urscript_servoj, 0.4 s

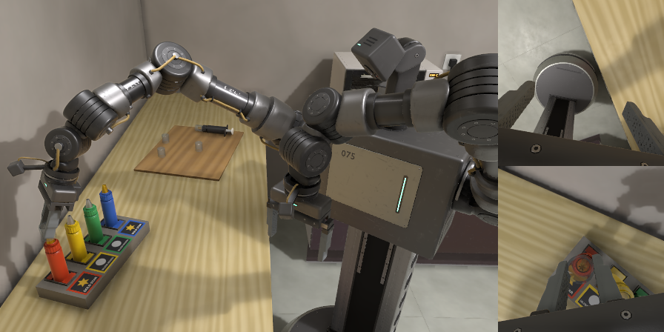R joints -47 142 27 73 -48 23 -39, 668 -520 186, 39 -11 -91, -27 -96 0, 29. L joints 138 -5 -105 105 -56 41 -154, 384 -45 213, 0 0 -100, 0 -100 0, 110. Torso joints 621. Base. Camera 938 256 742, -69 -53 -49, -62 79 1
servoj([-0.8175, 2.4823, 0.4719, 1.2770, -0.8462, 0.4033, -0.6852]) # right
rq_move(188) # right
servoj([2.4026, -0.0858, -1.8328, 1.8352, -0.9858, 0.7069, -2.6865]) # left
rq_move(0) # left
set_torso([0.621])
set_base([0.000, 0.000, 0.0000])

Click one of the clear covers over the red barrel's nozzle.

servoj([-0.8480, 2.4671, 0.4742, 1.2956, -0.8177, 0.3686, -0.6723]) # right
rq_move(255) # right
servoj([2.4015, -0.0877, -1.8352, 1.8310, -0.9859, 0.7081, -2.6897]) # left
set_base([0.000, 0.000, -0.0001])
